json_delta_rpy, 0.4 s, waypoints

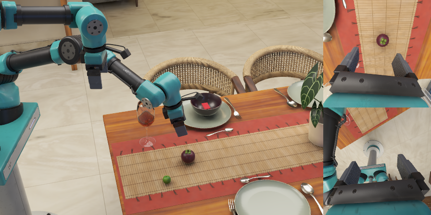R 569 -204 457, 0 0 -100, 0 -100 0, 94. L 832 -65 161, 27 2 -96, 9 -100 0, 85. Camera 874 -1411 1163, -7 82 -56, 100 6 -3

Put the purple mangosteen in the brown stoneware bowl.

{"left": {"position": {"x": 14.1, "y": -28.0, "z": -84.6}, "rotation": {"roll": 0.2, "pitch": -1.5, "yaw": 0.3}}}
